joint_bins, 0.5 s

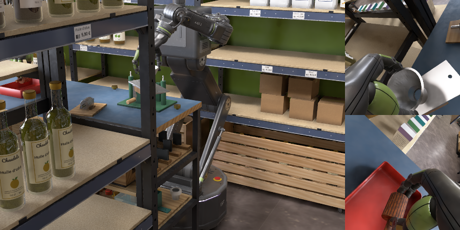R joints 84 59 -78 57 90 -58 -12, 614 -489 85, -1 -1 -100, 99 14 -1, 43, tips 15 19 125, 24 76 125, 6 77 125, -10 42 56, -22 42 51. L joints 93 30 -65 48 83 -75 -15, 679 237 203, -1 0 -100, -86 51 1, 69, tips 15 -5 124, 24 -90 125, 6 -88 125, -10 -43 56, -22 -42 51. Torso joints 359. Base. Camera 2108 1171 607, -82 -48 -32, -50 86 -1

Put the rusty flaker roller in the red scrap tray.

113 128 129 129 128 143 128 76 128 128 128 128 128 128 128 128 128 128 128 128 128 128 128 128 128 128 128 128 128 128 142 128 128 128 128 128 128 128 128 128 128 128 128 128 128 128 128 128 128 128
